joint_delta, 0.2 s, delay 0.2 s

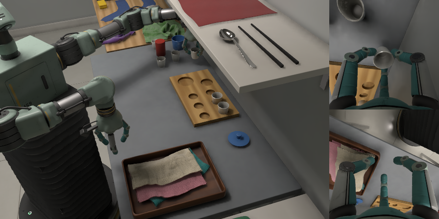R joints 105 5 -94 89 -109 105 90, 460 60 114, 0 0 -100, -76 64 0, 50, tips 0 -33 147, 29 16 146, -29 17 146. L joints 107 91 -95 65 -146 120 33, 287 776 80, -4 17 -99, -21 96 17, 38, tips 0 26 146, 25 -14 146, -24 -13 147. Torso joints 243. Base. Camera 1114 -368 899, -52 55 -65, 76 64 -6

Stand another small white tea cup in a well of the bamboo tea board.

R500500500500500500500501t500500500i500500500m500500500 L479469505598530508490485t500494498i491504497m510505497 B500500500
